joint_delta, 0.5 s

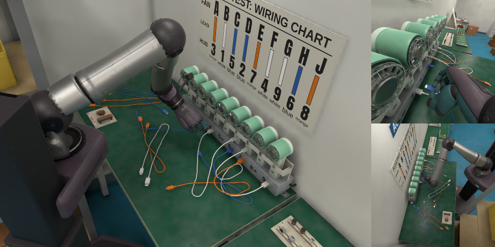R joints 49 68 35 99 78 -72 13, 466 -322 72, 36 -34 -87, -70 -72 0, 3, tips 18 33 107, 19 57 109, 6 45 62, -10 44 55, -22 42 50. Torso joints 780. Base. Camera -459 -472 901, 73 17 -66, 24 -97 1

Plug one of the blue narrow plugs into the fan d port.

R489520488436498505453497t501509495i502491494m500499501r500499500l500500500 B500500500
